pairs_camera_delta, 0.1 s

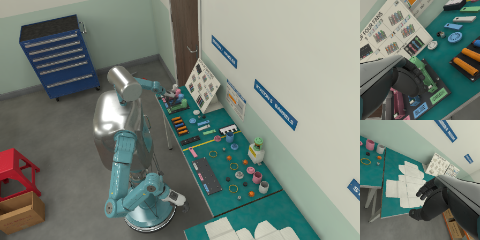R -4 423 1280, 8 70 71, 94 19 -29, 38, tips 15 20 125, 21 73 125, 4 73 125. L -73 -134 2183, 6 72 69, -95 26 -19, 14, tips 15 -33 124, 21 -62 125, 4 -61 125. Base. Camera 1536, -7 -70 -71

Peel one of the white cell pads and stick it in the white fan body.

R: position x=+0 y=+0 z=+0 grip=+1 thumb thumb_x=+0 thumb_y=-1 thumb_z=+0 | L: position x=-2 y=-24 z=-25 rotation rx=+0.0 ry=-0.1 rz=+0.1 grip=-1 thumb thumb_x=+0 thumb_y=+0 thumb_z=+0 index index_x=+0 index_y=+0 index_z=+0 middle middle_x=+0 middle_y=+0 middle_z=+0 | base forward=+0 left=+0 turn_left=+0.0
